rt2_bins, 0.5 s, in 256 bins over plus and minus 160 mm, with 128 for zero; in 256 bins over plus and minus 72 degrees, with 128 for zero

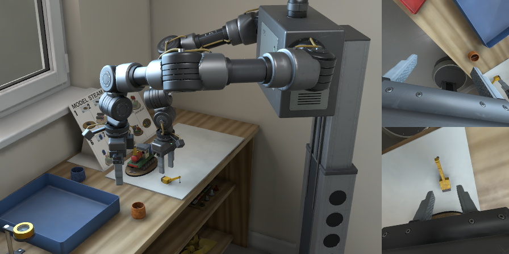R 460 -150 75, 0 0 -100, 65 76 0, 46. L 612 215 276, 0 0 -100, 0 -100 0, 110. Base. Camera 529 1555 1034, -9 -90 -42, -100 9 0

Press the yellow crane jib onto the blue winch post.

0 128 128 110 128 128 128 149 128 128 128 128 128 128 0 128 128 128
